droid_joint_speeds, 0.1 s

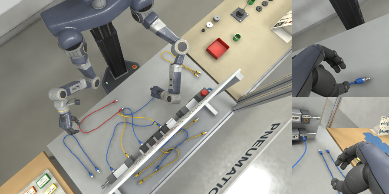R joints 31 23 23 119 17 -95 -5, 414 -455 1100, 32 8 -94, 77 -60 21, 27, tips 15 26 124, 24 68 126, 6 68 125, -10 41 66, -22 39 60. L joints 14 73 -99 47 114 -98 -119, 454 102 939, -9 10 -99, 89 45 -4, 27, tips 15 -26 124, 24 -67 125, 6 -68 125, -10 -40 66, -21 -39 60. Torso joints 691. Base. Camera 696 -152 2173, -20 13 -97, 53 85 0

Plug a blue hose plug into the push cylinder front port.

[0.00, 0.00, 0.00, 0.01, 0.00, 0.00, 0.00, 0.72, 0.000, 0.000, 0.000, 0.000, 0.000, 0.000, 0.000, 0.000, 0.000, 0.000, 0.000, 0.000, 0.000, 0.000, 0.000, -0.45, -0.05, -0.04, -0.38, -0.14, -0.16, -0.50, 0.72, 0.000, 0.000, 0.000, 0.000, 0.000, 0.000, 0.000, 0.000, 0.000, 0.000, 0.000, 0.000, 0.000, 0.000, 0.000, 0.000, 0.000, 0.000, 0.00]
